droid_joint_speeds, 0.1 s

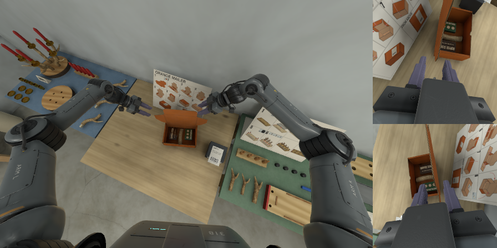R joints 64 35 -69 85 -65 7 45, 540 -60 318, 1 64 -77, 100 -3 -1, 36. L joints 68 43 -88 58 -60 35 15, 557 257 224, -3 -68 -73, -100 3 1, 37. Torso joints 593. Base. Camera 216 3 920, 36 2 -93, 6 -100 0

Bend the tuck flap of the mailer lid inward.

[-0.17, -0.37, -0.16, -0.37, 0.26, -0.17, -0.17, 0.62, -0.01, -0.02, 0.01, 0.00, 0.02, -0.01, 0.02, 0.61, 0.001, 0.000, 0.000, 0.00]
